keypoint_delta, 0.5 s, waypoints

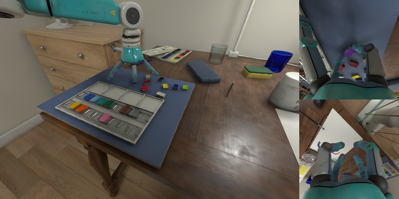R 362 57 9, 0 100 1, -87 -1 49, 34, tips 0 -24 123, 24 0 123, 0 24 123, -24 0 123. L -63 241 466, 0 100 0, -22 0 98, 26, tips 0 19 123, 96 0 109, 0 -20 123, -94 0 110. Base. Head 29 37. Camera 266, 0 60 80, 100 0 0

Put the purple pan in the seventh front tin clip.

R499500501502499498502500498t500500500i500500500m500500500r500500500 L490479427510500485491501517t500491496i491500508m500513494r509500507 B500500500 E501500
